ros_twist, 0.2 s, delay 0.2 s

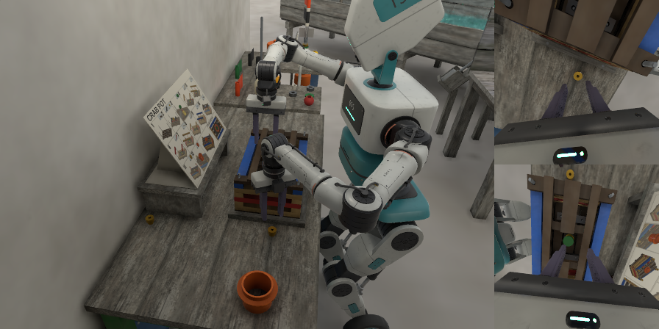R 428 -34 227, 0 0 -100, 97 -23 0, 53. L 427 216 105, 0 0 -100, -96 -27 0, 46. Base. Camera 548 1055 900, -4 -81 -58, -100 5 -1

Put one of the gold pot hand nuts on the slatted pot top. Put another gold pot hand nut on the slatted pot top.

right_twist: {linear: {x: 0.057, y: -0.283, z: -0.012}, angular: {x: -0.28, y: 0.03, z: 0.60}}
right_gripper: {position: 0.046}
left_twist: {linear: {x: 0.001, y: -0.004, z: -0.007}, angular: {x: 0.00, y: 0.00, z: 0.00}}
left_gripper: {position: 0.046}
cmd_vel: {linear: {x: 0.000, y: 0.000}, angular: {z: 0.00}}
